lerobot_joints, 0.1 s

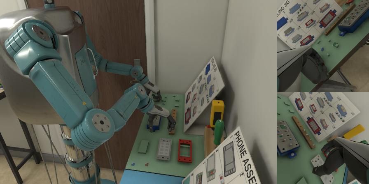R joints 38 31 -73 106 9 -74 69, 423 -97 71, 0 0 -100, 100 8 0, 64, tips 15 7 124, 21 86 125, 4 86 125. L joints 4 33 -20 90 35 -44 -5, 431 281 -4, 2 -1 -100, -94 34 -2, 4, tips 18 -33 106, 18 -60 108, 7 -44 74. Torso joints 459. Base. Camera 328 -820 624, 1 89 -45, 100 -4 -6
{"right_j1.pos": 38.0, "right_j2.pos": 30.8, "right_j3.pos": -72.8, "right_j4.pos": 106.1, "right_j5.pos": 9.0, "right_j6.pos": -73.7, "right_j7.pos": 69.1, "right_grip.pos": 67, "right_thumb_x.pos": 15.1, "right_thumb_y.pos": 7.0, "right_thumb_z.pos": 124.5, "right_index_x.pos": 21.3, "right_index_y.pos": 86.2, "right_index_z.pos": 125.4, "right_middle_x.pos": 3.9, "right_middle_y.pos": 86.3, "right_middle_z.pos": 125.3, "left_j1.pos": 4.4, "left_j2.pos": 33.2, "left_j3.pos": -19.9, "left_j4.pos": 90.3, "left_j5.pos": 35.0, "left_j6.pos": -43.8, "left_j7.pos": -4.6, "left_grip.pos": 4, "left_thumb_x.pos": 17.6, "left_thumb_y.pos": -32.6, "left_thumb_z.pos": 106.3, "left_index_x.pos": 18.1, "left_index_y.pos": -60.0, "left_index_z.pos": 107.6, "left_middle_x.pos": 6.5, "left_middle_y.pos": -43.5, "left_middle_z.pos": 73.8, "t1.pos": 459.2, "forward.pos": 0.0, "left.pos": 0.0, "turn_left.pos": 0.0}

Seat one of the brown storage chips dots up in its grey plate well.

{"right_j1.pos": 38.1, "right_j2.pos": 30.8, "right_j3.pos": -72.8, "right_j4.pos": 106.2, "right_j5.pos": 9.0, "right_j6.pos": -73.7, "right_j7.pos": 69.1, "right_grip.pos": 67, "right_thumb_x.pos": 15.2, "right_thumb_y.pos": 6.4, "right_thumb_z.pos": 124.5, "right_index_x.pos": 21.3, "right_index_y.pos": 86.4, "right_index_z.pos": 125.4, "right_middle_x.pos": 3.9, "right_middle_y.pos": 85.8, "right_middle_z.pos": 125.3, "left_j1.pos": 4.2, "left_j2.pos": 33.1, "left_j3.pos": -19.9, "left_j4.pos": 90.3, "left_j5.pos": 34.9, "left_j6.pos": -43.7, "left_j7.pos": -4.6, "left_grip.pos": 2, "left_thumb_x.pos": 17.6, "left_thumb_y.pos": -34.5, "left_thumb_z.pos": 104.5, "left_index_x.pos": 18.1, "left_index_y.pos": -57.6, "left_index_z.pos": 105.8, "left_middle_x.pos": 6.5, "left_middle_y.pos": -43.5, "left_middle_z.pos": 70.8, "t1.pos": 459.1, "forward.pos": 0.0, "left.pos": 0.0, "turn_left.pos": 0.0}
